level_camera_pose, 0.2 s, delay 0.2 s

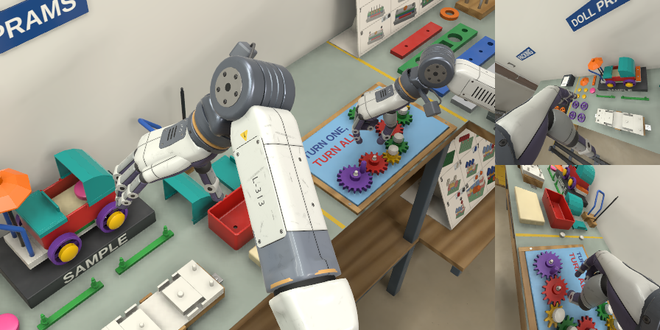R 282 998 1007, 0 100 -1, -100 0 4, 17, tips 15 24 124, 15 70 125, 6 43 73, -10 41 62, -21 39 58. L -91 655 560, 0 100 0, 100 0 -9, 96, tips 15 12 123, 21 -106 124, 4 -106 125, -13 -107 122, -28 -104 102. Base. Camera 1074, 1 73 68, 100 -1 0
R571750502500600499400500504017t500500500i500500500m500500500r500500500l500500500 L477664390500600500600500491096t500500500i500500500m500500500r500500500l500500500 B500500500

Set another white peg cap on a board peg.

R547750502500600500401500511018m500500501r500500503l500500501
